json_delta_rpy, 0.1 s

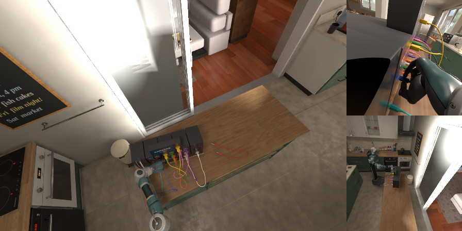R 780 -218 987, 48 -14 -87, 25 -93 28, 5, tips 16 33 106, 19 59 109, 6 46 63, -10 43 56, -22 42 51. Base. Camera 448 -500 2213, 52 14 -84, 4 -99 -14

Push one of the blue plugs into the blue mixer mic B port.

{"arm": {"position": {"x": -4.7, "y": -0.1, "z": 5.1}, "grip": 0.12, "thumb": {"thumb_x": 0.2, "thumb_y": -3.2, "thumb_z": 0.0}, "index": {"index_x": -0.8, "index_y": 4.9, "index_z": -0.2}, "middle": {"middle_x": 0.0, "middle_y": -0.5, "middle_z": 2.5}}}
